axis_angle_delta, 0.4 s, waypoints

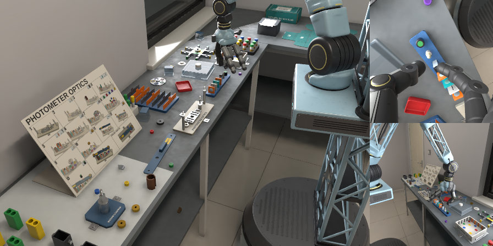R 496 -323 95, -5 5 -100, -69 72 7, 19, tips 0 -22 176, 30 125 157, 0 20 178, -30 125 157. Base. Camera 255 1297 888, 22 -79 -58, -97 -25 -1

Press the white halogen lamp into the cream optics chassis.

position: -0.1 -0.1 -1.1; rotation: 0.01 0.01 1.00 0.5; gripper: 1.9; thumb: 0.0 0.0 0.0; index: 0.0 0.0 -0.1; middle: 0.0 0.1 0.0; ring: 0.0 0.0 -0.1
base: 0.0 0.0 0.0
